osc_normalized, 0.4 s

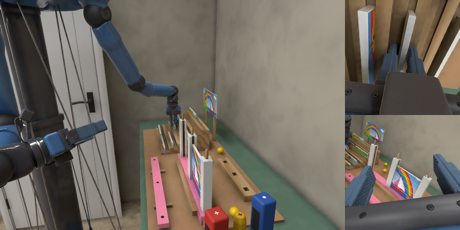R 402 -135 374, 21 98 7, 85 -22 48, 94. L 142 699 89, 0 -1 -100, -77 -64 0, 20. Base. Camera 873 -495 581, -50 81 -29, 86 52 -3

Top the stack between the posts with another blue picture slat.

[0.000, 0.000, 0.000, 0.000, 0.000, 0.000, -1.00, 0.001, 0.000, -0.002, 0.000, 0.000, 0.000, 1.00, 0.000, 0.000, 0.000]
